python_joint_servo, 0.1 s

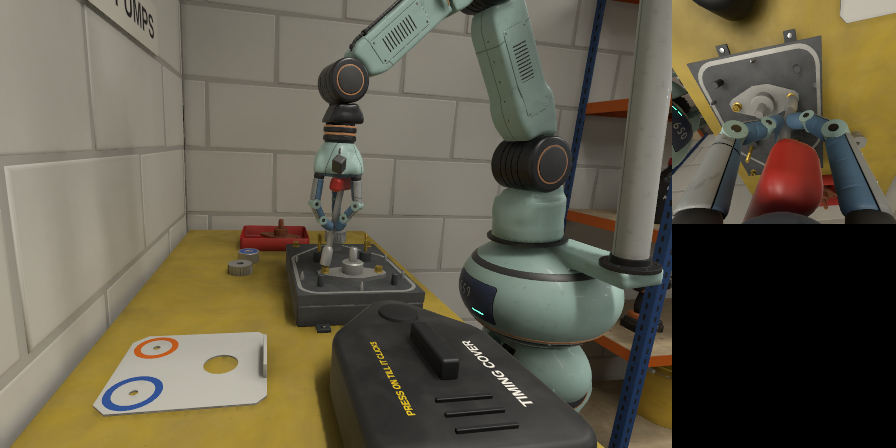R joints -9 14 113 -2 46 49, 420 65 1016, 0 0 -100, 77 -64 0, 5, tips 0 -9 145, 11 5 145, -11 4 145. Torso joints 296. Base. Camera 547 748 1161, -18 -96 -21, -98 17 5
arm.servo_j([-0.155, 0.249, 1.976, -0.026, 0.802, 0.863])
arm.gripper.move(0.005)
arm.move_thumb(0.000, -0.009, 0.145)
arm.move_index(0.011, 0.005, 0.145)
arm.move_middle(-0.011, 0.004, 0.145)
torso.move(0.296)
base.move(0.000, 0.000, 0.000)

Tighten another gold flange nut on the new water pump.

arm.servo_j([-0.139, 0.246, 1.979, -0.023, 0.803, 0.348])
arm.gripper.move(0.004)
arm.move_thumb(0.001, -0.001, 0.141)
arm.move_index(-0.014, -0.005, 0.127)
arm.move_middle(0.015, 0.002, 0.131)
